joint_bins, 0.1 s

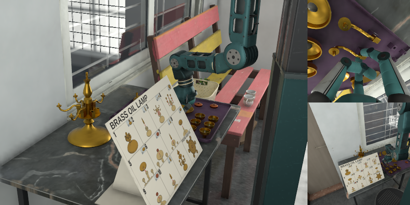R joints 36 -10 90 -6 -97 -19, 285 -139 37, 36 -10 -93, 89 -26 37, 20, tips 0 30 106, 12 7 151, -11 6 151. Torso joints 784. Base. Camera 201 1290 718, 10 -91 -40, -99 -12 3

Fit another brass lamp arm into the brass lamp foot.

128 127 133 128 124 128 9 128 128 128 128 128 128 128 128 128 128 128 128 128
